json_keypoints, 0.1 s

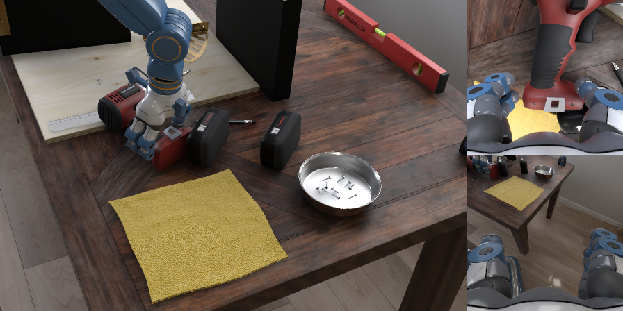R 393 -34 947, 34 81 -49, 94 -33 10, 115, tips 0 -72 116, 15 70 117, -15 70 117. L 259 537 825, -12 3 -99, 29 96 0, 80, tips 0 52 116, 15 -50 118, -15 -50 117. Camera 642 -267 1546, -21 72 -66, 95 32 4
{"right": {"points": [352.3, -131.1, 1005.2, 329.5, -12.0, 940.1, 455.7, -56.7, 953.5], "thumb": [0.0, -71.6, 115.8], "index": [15.3, 70.4, 117.4], "middle": [-15.3, 70.4, 117.4]}, "left": {"points": [273.8, 533.2, 944.5, 273.2, 584.8, 825.2, 244.7, 489.2, 825.7], "thumb": [0.0, 52.1, 115.8], "index": [15.1, -50.1, 117.7], "middle": [-15.2, -50.5, 117.4]}}

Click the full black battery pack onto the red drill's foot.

{"left": {"points": [271.8, 533.7, 928.2, 270.5, 583.1, 809.0, 243.5, 492.1, 809.4], "thumb": [0.0, 49.1, 115.8], "index": [15.1, -49.1, 117.7], "middle": [-15.2, -48.5, 117.4]}}
